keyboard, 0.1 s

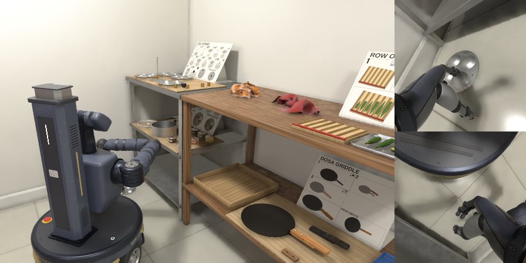R -484 838 1605, 58 65 50, -49 76 -42, 23, tips 15 28 125, 24 66 125, 7 66 125, -10 40 66, -21 39 60. L -575 1146 1868, -1 100 -3, -29 -3 -96, 96, tips 15 12 123, 24 -107 124, 6 -108 125, -10 -40 66, -21 -39 60. Base. Camera 1168, 1 33 95, 100 -2 0

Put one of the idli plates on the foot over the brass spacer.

R> x1 L> d2 s12 q1
